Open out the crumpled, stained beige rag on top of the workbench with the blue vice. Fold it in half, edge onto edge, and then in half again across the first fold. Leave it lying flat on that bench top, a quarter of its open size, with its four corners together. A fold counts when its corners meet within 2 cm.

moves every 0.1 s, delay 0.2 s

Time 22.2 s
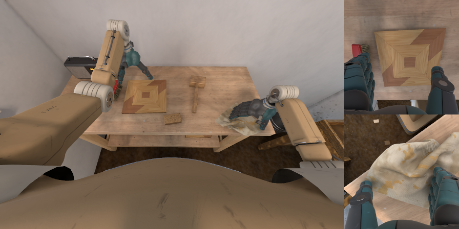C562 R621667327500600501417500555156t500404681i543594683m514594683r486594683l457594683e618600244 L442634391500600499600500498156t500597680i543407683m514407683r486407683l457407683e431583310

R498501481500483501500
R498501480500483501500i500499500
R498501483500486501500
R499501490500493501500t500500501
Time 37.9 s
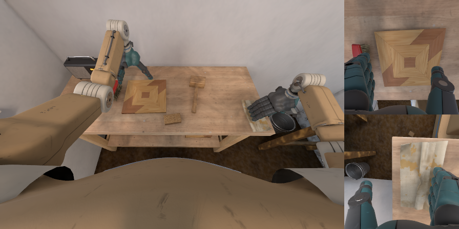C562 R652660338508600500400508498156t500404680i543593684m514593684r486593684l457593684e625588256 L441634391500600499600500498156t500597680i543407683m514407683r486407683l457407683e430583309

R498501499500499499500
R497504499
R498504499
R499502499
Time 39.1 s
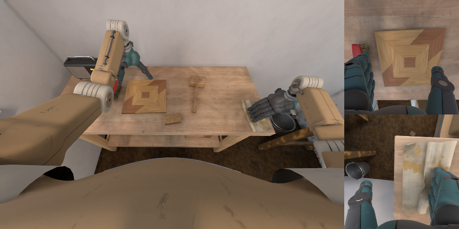C562 R654664338509600500400509497156t500404680i543593684m514593684r486593684l457593684e624589257 L441634391500600499600500498156t500597680i543407683m514407683r486407683l457407683e430583309

R488495499
R489497499
R493499499
R496500499
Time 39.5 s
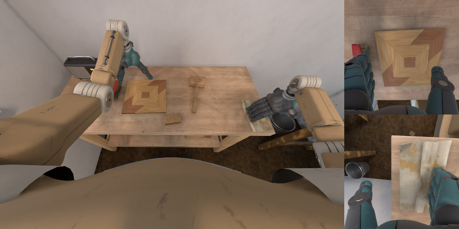C562 R651663338509600500400509497156t500404680i543593684m514593684r486593684l457593684e624589257 L441634391500600499600500498156t500597680i543407683m514407683r486407683l457407683e430583309

R499500499
R503500498
R505499498
R506498499
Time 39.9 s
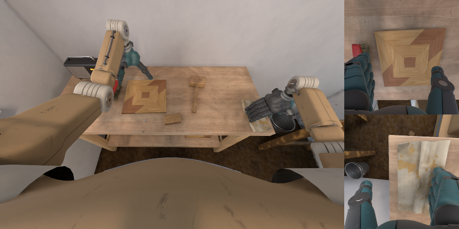C562 R651664338509600500400509497156t500404680i543593684m514593684r486593684l457593684e623590257 L441634391500600499600500498156t500597680i543407683m514407683r486407683l457407683e431583309

R505497499
hold
R500497498
hold
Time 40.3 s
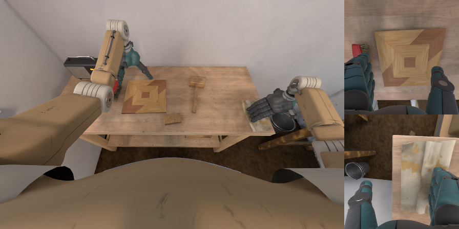C562 R653664338509600500400509497156t500404680i543593684m514593684r486593684l457593684e624589257 L441634391500600499600500498156t500597680i543407683m514407683r486407683l457407683e430583309

hold
R499495499t500503500i500497500m500497500r500497500l500497500
R498491499t500509500i500492500m500492500r500492500l500492500
R497489499t500512500i500488500m500488500r500488500l500488500
R497490498t500511500i500489500m500489500r500489500l500489500
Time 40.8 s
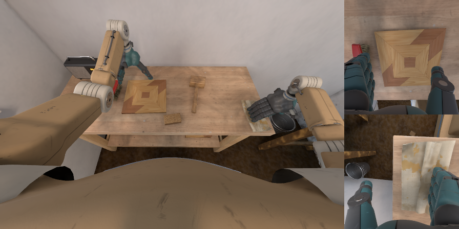C562 R653663338509600500400509497156t500405681i543591684m514591684r486591684l457591684e624589257 L441634391500600499600500498156t500597680i543407683m514407683r486407683l457407683e430583309

R496491498500501501500t500510500i500489500m500489500r500489500l500489500
R495493498t500510500i500489500m500489500r500489500l500489500
R494495499500500501500t500510500i500489500m500489500r500489500l500489500
R492496499500500502500t500509499i500489500m500489500r500489500l500489500
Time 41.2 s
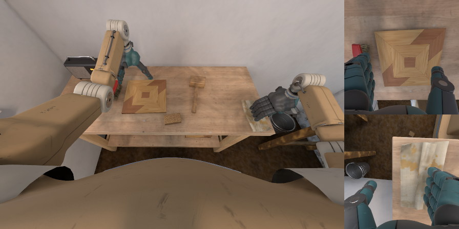C562 R652660338508600500400508498132t500418681i543577684m514577684r486577684l457577684e625588256 L441634391500600499600500498156t500597680i543407683m514407683r486407683l457407683e430583310

R491497499500500502500t500509499i500489500m500489500r500489500l500489500
R491498498500500502500t500509499i500489500m500489500r500489500l500489500
R491499498500500502500t500510500i500489500m500489500r500489500l500489500
R491498498500500502500t500511500i500489500m500489500r500489500l500489500
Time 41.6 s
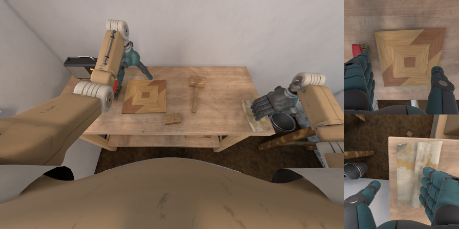C562 R649660338506600500400506498108t500429681i543563684m514563684r486563684l457563684e625588256 L441634391500600499600500498156t500597680i543407683m514407683r486407683l457407683e430583309

R491498498500500503500t500512500i500489500m500489500r500489500l500489500
R491498499t500511500i500489500m500489500r500489500l500489500
R491499499500500502500t500511500i500488500m500488500r500488500l500488500
R490499498500500502500t500511500i500488500m500488500r500488500l500488500
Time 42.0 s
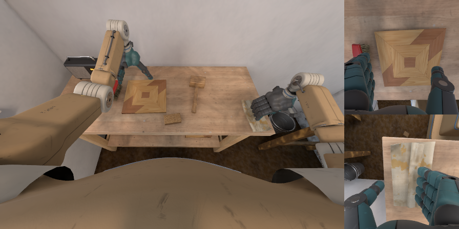C562 R645660337502600500400502498084t500440681i543550684m514550684r486550684l457550684e625589256 L441634391500600499600500498156t500597680i543407683m514407683r486407683l457407683e431583310

R491498498500500503500t500512500i500487500m500487500r500487500l500487500
R491498498t500512500i500487500m500487500r500487500l500487500
R491498498500500502500t500512499i500494499m500494499r500494499l500494499
R491499498500500502500t500512500i500495500m500495500r500495500l500495500
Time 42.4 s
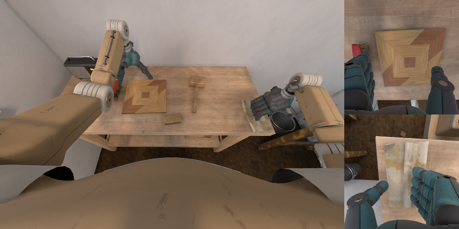C562 R642660337499600500400499498058t500452681i543536684m514536684r486536684l457536684e625589256 L441634391500600499600500498156t500597680i543407683m514407683r486407683l457407683e431583310

R492501499500500502500t500512500i500497500m500497500r500497500l500497500
R493504499500500502500t500505499i500496499m500496499r500496499l500496499
R495508499t500502500i500499500m500499500r500499500l500499500
R496511498501500501500t500501500i500499500m500499500r500499500l500499500
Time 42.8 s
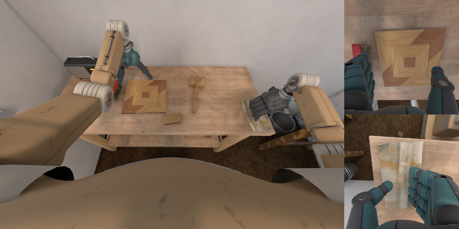C562 R638661337496600500400496498039t500464681i543529684m514529684r486529684l457529684e624590255 L441634391500600499600500498156t500597680i543407683m514407683r486407683l457407683e431583310

R497508498t500510498i500496499m500496499r500496499l500496499
Rt500502500i500501500m500501500r500501500l500501500
Rt500504500i500498500m500498500r500498500l500498500
Rt500500501i500502501m500502501r500502501l500502501
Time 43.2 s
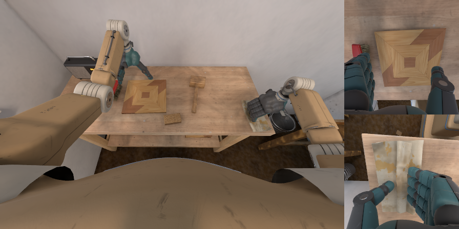C562 R637665337494600500400494497033t500468680i543526683m514526683r486526683l457526683e622592255 L441634391500600499600500498156t500597680i543407683m514407683r486407683l457407683e431583309

Ri500501500m500501500r500501500l500501500
hold
R499499499
R499500499
R499500499
R499500498
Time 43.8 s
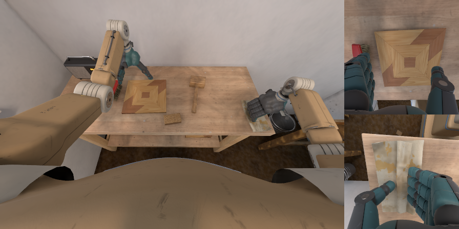C562 R637666337494600500400494498033t500469681i543528683m514528683r486528683l457528683e622592256 L441634391500600499600500498156t500597680i543407683m514407683r486407683l457407683e431583310

hold
hold
Rt500503500i500498500m500498500r500498500l500498500
R500500499499501500500t500505500i500496500m500496500r500496500l500496500
R501500499t500505500i500496500m500496500r500496500l500496500
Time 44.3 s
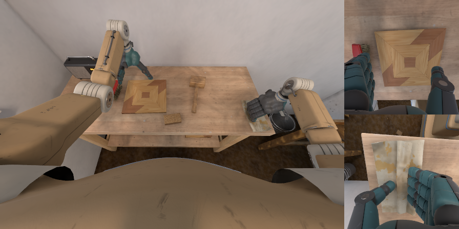C562 R637666337495600501400495497033t500469680i543528683m514528683r486528683l457528683e622592256 L441634391500600499600500498156t500597680i543407683m514407683r486407683l457407683e431583310

R501499498t500505500i500496500m500496500r500496500l500496500
R502499498500500500500t500505500i500496500m500496500r500496500l500496500
R502499498500500499500t500505500i500496500m500496500r500496500l500496500
R502499498t500505500i500496500m500496500r500496500l500496500
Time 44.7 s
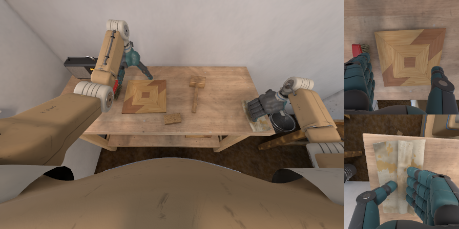C562 R638666337495600500400495498025t500473680i543524683m514524683r486524683l457524683e622592256 L441634391500600499600500498156t500597680i543407683m514407683r486407683l457407683e431583310

R501499498t500504500i500496500m500496500r500496500l500496500
R502499499500500501500t500504500i500496500m500496500r500496500l500496500
R502499499t500504500i500496500m500496500r500496500l500496500
R502499499500500501500t500504500i500496500m500496500r500496500l500496500
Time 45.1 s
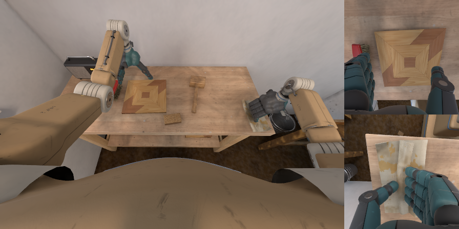C562 R639666337496600500400496498015t500478680i543519683m514519683r486519683l457519683e622592256 L441634391500600499600500498156t500597680i543407683m514407683r486407683l457407683e431583310

R502498499500500501500i500496500m500496500r500496500l500496500
R502499499500500501500t500503500i500496500m500496500r500496500l500496500
R502499499500500501500t500503501i500496500m500496500r500496500l500496500
R502499498t500503501i500496500m500496500r500496500l500496500
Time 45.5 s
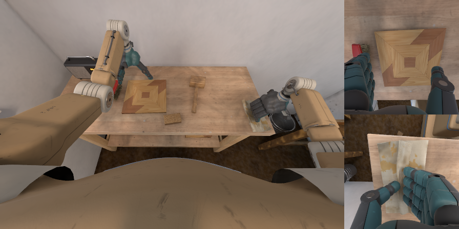C562 R641666337495600499400495498006t500483680i543515683m514515683r486515683l457515683e622591257 L441634391500600499600500498156t500597680i543407683m514407683r486407683l457407683e431583310

R501499498501500501500t500503501i500496500m500496500r500496500l500496500
Rt500503501i500496500m500496500r500496500l500496500
R499499499500500500500t500504500i500496500m500496500r500496500l500496500
Rt500504500i500496500m500496500r500496500l500496500
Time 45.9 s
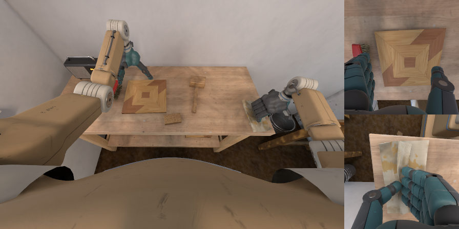C562 R642666337493600500400493498000t500487680i543510683m514510683r486510683l457510683e623590258 L441634391500600499600500498156t500597680i543407683m514407683r486407683l457407683e431583310

Rt500505500i500495500m500495500r500495500l500495500
Rt500502500i500499500m500499500r500499500l500499500
Rt500510496i500496498m500496498r500496498l500496498
Rt500519490i500491496m500491496r500491496l500491496
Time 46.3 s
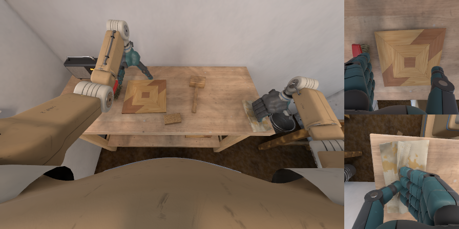C562 R642666338494600499400494498000t500489681i543506684m514506684r486506684l457506684e623590258 L441634391500600499600500498156t500597680i543407683m514407683r486407683l457407683e431583310

Rt500526486i500488495m500488495r500488495l500488495
hold
hold
hold
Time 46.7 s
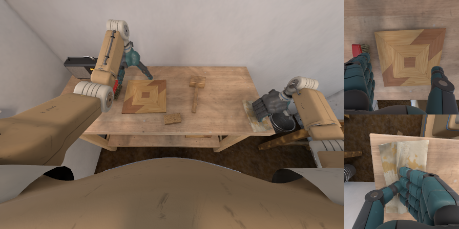C562 R642666337493600499400493498000t500491680i543505683m514505683r486505683l457505683e623590258 L441634391500600499600500498156t500597680i543407683m514407683r486407683l457407683e431583310

R499493498
R499488498
R500490499l500490495
hold
R499497498
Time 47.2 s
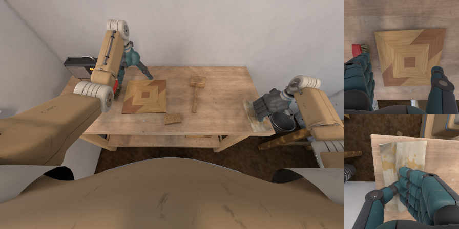C562 R642664337493600499400493498000t500491680i543505683m514505683r486505683l457505683e624590257 L441634391500600499600500498156t500597680i543407683m514407683r486407683l457407683e431583310

hold
R500497499t500522488i500491496m500491496r500491496l500491496
R508495499t500500502i500512504m500512504r500512504l500512504
R516492499t500451511i500553509m500549509r500549509l500553509
R517489499t500418503i500580502m500577503r500577503l500580502
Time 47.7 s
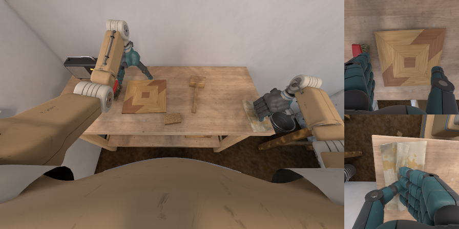C562 R643664337493600499400493498000t500491680i543505684m514505684r486505684l457505684e624589257 L441634391500600499600500498156t500597680i543407683m514407683r486407683l457407683e431583310

R514486500t500426501i500565498l500565498
R513485499t500445491i500538494m500537494r500537494l500538494
R511487498500500499500t500469490i500522493m500522493r500522493l500522493
R504489498501500494500
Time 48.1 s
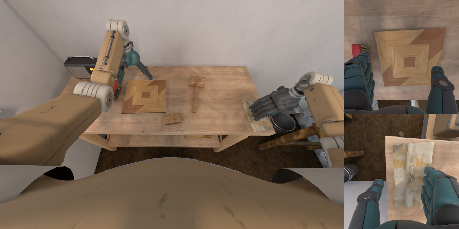C562 R650659338493600499400493498124t500427689i543577689m514577689r486577689l457577689e626585259 L441634391500600499600500498156t500597680i543407683m514407683r486407683l457407683e430583309

R495490499501500489500i500508497m500508497r500508497l500508497
R489496498501500490500
R489501499500500494500
R495507499500500496500
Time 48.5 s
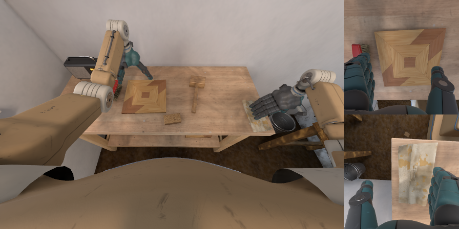C562 R651656338503600500400503498156t500405681i543593684m514593684r486593684l457593684e628585257 L441634391500600499600500498156t500597680i543407683m514407683r486407683l457407683e430583309

R500509500
R504511498500500499500
R506510498
R503506498
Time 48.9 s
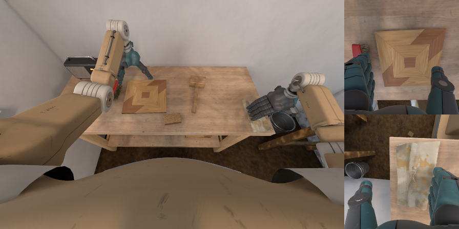C562 R650660338508600500400508498156t500404680i543593684m514593684r486593684l457593684e625588256 L441634391500600499600500498156t500597680i543407683m514407683r486407683l457407683e431583310

R500501499
hold
hold
hold
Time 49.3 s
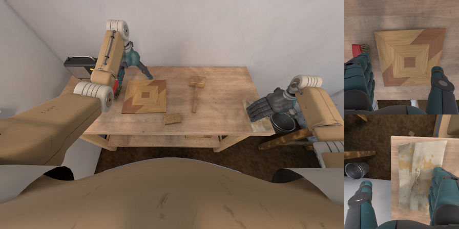C562 R652663338508600500400508498156t500404680i543593684m514593684r486593684l457593684e624589257 L441634391500600499600500498156t500597680i543407683m514407683r486407683l457407683e430583309

hold
R499499498
hold
R499500499
R499500499
hold
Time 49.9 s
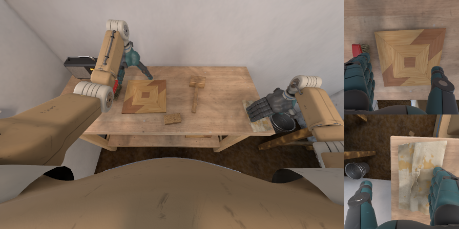C562 R652663338509600500400509498156t500404680i543593684m514593684r486593684l457593684e624589257 L441634391500600499600500498156t500597680i543407683m514407683r486407683l457407683e430583309

R499499499
hold
hold
hold
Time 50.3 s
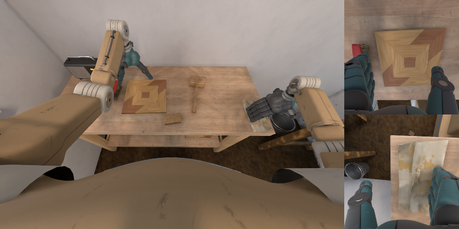C562 R652664338508600500400508498156t500404680i543593684m514593684r486593684l457593684e624590257 L441634391500600499600500498156t500597680i543407683m514407683r486407683l457407683e431583310

R499498498
R499499498
hold
R498499499
R499500499
R499500499
